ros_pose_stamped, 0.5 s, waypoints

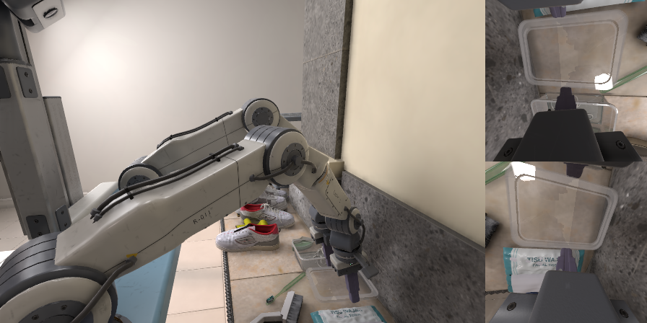R 803 61 47, 21 -1 -98, 98 0 21, 0. L 803 195 49, 21 2 -98, -98 -1 -21, 0. Camera 461 -420 579, 11 96 -27, 99 -12 -3
right_pose: {position: {x: 0.8032, y: 0.0610, z: 0.0473}, orientation: {x: 0.705, y: 0.701, z: 0.072, w: 0.077}}
right_gripper: {position: 0.0000}
left_pose: {position: {x: 0.8026, y: 0.1953, z: 0.0494}, orientation: {x: -0.707, y: 0.700, z: -0.070, w: 0.081}}
left_gripper: {position: 0.0000}

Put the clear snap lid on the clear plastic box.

right_pose: {position: {x: 0.8033, y: 0.0669, z: 0.0857}, orientation: {x: 0.705, y: 0.702, z: 0.079, w: 0.070}}
left_pose: {position: {x: 0.8022, y: 0.1903, z: 0.0860}, orientation: {x: -0.706, y: 0.701, z: -0.074, w: 0.075}}
left_gripper: {position: 0.0002}
